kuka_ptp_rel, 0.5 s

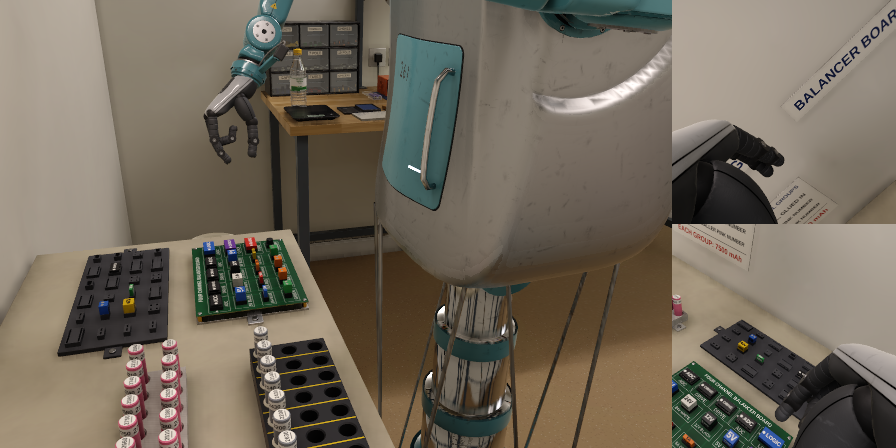R joints -20 121 -23 129 -48 0 174, 320 -325 204, -19 34 -92, 98 17 -13, 17, tips 15 24 124, 15 70 125, 6 43 74. L joints 99 -4 -56 73 48 -109 59, 516 -36 506, 0 0 -100, -100 0 0, 96, tips 15 12 123, 21 -106 124, 4 -106 125. Torso joints 445. Base. Camera 397 654 476, -23 -89 -39, -97 25 0

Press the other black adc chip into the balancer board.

R: PTP_REL {A1 -8.02, A2 18.33, A3 0.73, A4 5.31, A5 38.77, A6 -9.94, A7 0.48}
R: GRIP(17.8)
L: PTP_REL {A1 0.05, A2 -0.14, A3 -0.04, A4 -0.17, A5 -0.03, A6 0.03, A7 -0.01}
